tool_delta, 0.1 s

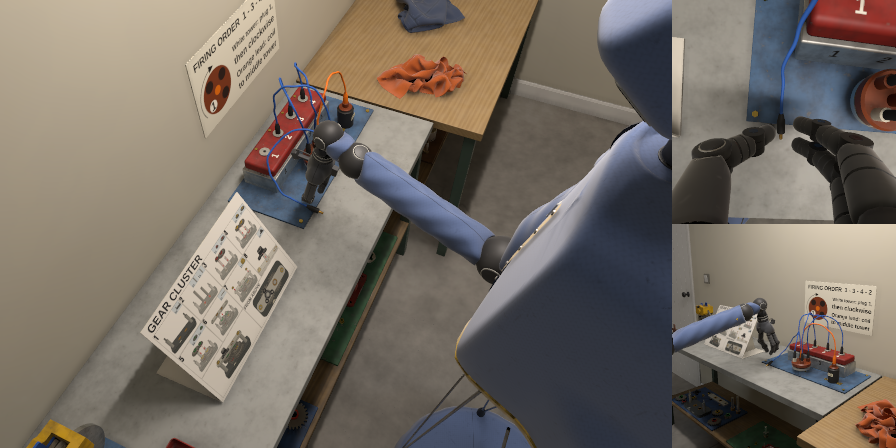R -74 1270 1058, -18 98 12, 38 -5 92, 21, tips 0 -23 177, 15 21 178, -15 21 178. Base. Camera 2148, -1 80 60, 100 1 0

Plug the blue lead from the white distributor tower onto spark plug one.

R500498502505494494500t500500500i500500500m500500500 B500500500
